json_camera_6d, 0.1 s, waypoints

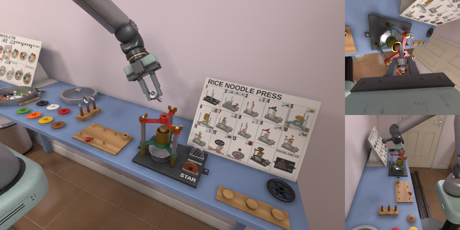R -61 -68 580, 40 91 10, 89 -36 -26, 29. Base. Camera 490, 9 -85 -51
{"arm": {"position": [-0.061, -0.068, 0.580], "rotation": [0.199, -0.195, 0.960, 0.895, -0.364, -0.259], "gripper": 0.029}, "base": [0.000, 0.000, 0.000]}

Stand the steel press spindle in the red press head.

{"arm": {"position": [-0.029, -0.067, 0.546], "rotation": [-0.312, 0.322, 0.894, 0.835, -0.357, 0.419], "gripper": 0.000}, "base": [0.000, 0.000, 0.000]}
